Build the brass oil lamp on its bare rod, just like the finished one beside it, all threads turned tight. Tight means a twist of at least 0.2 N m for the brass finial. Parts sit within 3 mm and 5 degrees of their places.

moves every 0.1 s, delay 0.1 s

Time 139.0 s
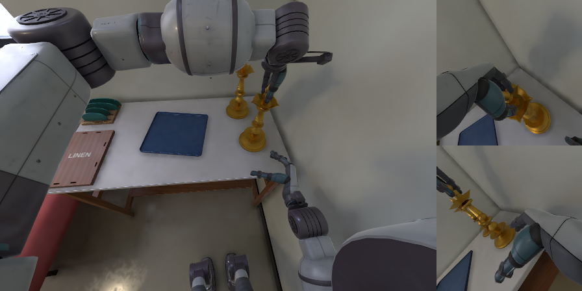C556 R549639321434535567573508568119t521486652i530630654m506630655e580629153 L546586368502600500493500400034t522469653i533415654m509415654e426533329

L502499500500443502500e564480504
L502498500500443503500e564474500
L501500501500447503500e558478497
L500498502500453502500e548485496
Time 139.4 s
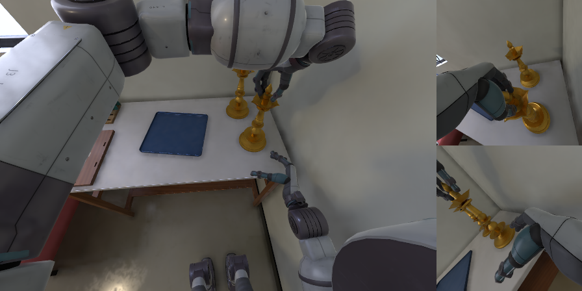C556 R549639320434535567573508568119t521486652i530630654m506630655e580629153 L547586369502600500573499432034t522469653i533415654m509415654e454524330

L499499501500469502500e531491496
L499501500
L500498500499497501500
hold
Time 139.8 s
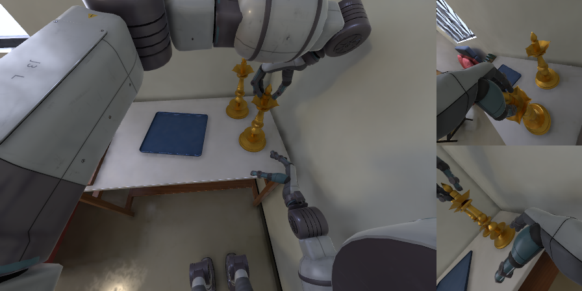C556 R549640321434535567573508568119t521486652i530630654m506630655e580629153 L547586369500600500589500454033t522469653i533415654m509415654e462522329

hold
L500500500500501500500m500501500
L500501500t499497500i500503500m500504500
L500501500500502500500t499496500m500505500
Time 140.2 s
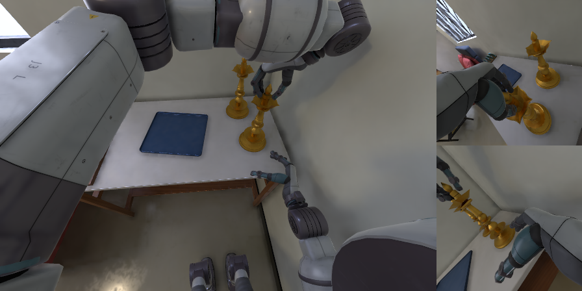C556 R549640321434535567573508568119t521486652i530630654m506630655e580629153 L547586369500600500589500454033t522469653i533415654m509415654e462522329

Li500503500m500505500
Lt500497500i500504500m500505500
L500500499500504500500t500497500m500505500
L500500499500518500500t500497500i500504500m499500500e486492501
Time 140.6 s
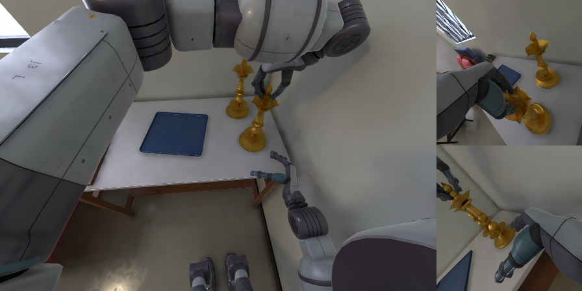C556 R549640321434535567573508568119t521486652i530630654m506630655e580629153 L547586369500600500587500451023t521464653i533420654m509421655e461522329

L501500498500534500500t500496500i500504500m500499499
L500501497500546500500t500501500e459485500
L498500498499553499500t500501500i500499500m500501500e447485498
L498500499499557499500t500494498i499502499m500506498
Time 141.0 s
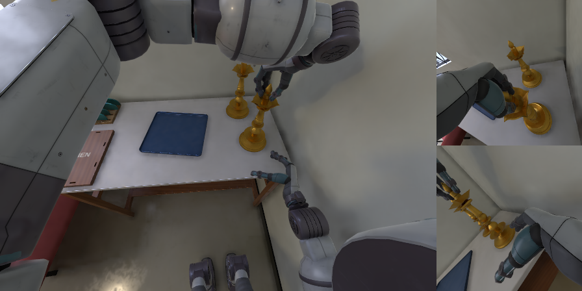C556 R549639321434535567573508568119t521486652i530630654m506630655e580629153 L547586368499600500545500411023t521463653i534422655m509419654e447516329

L498501499499557499500t501486496i499506498m500508497e437499495
L497501499499555498500t502481495i499509498m500509497
L497500500499553498500i499509497e444511492
L498500501499548498500t500485495e456507492
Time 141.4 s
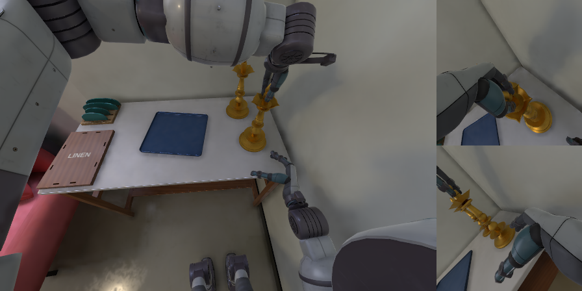C556 R549639320434535567573508568119t521486652i530630654m506630655e581629153 L546586368499600500468500405017t523460652i534422654m509422654e424517327

L498500501499543498500e469503493
L499500501498540498500
L499500501498538499500
L499500502499536499500e488520499
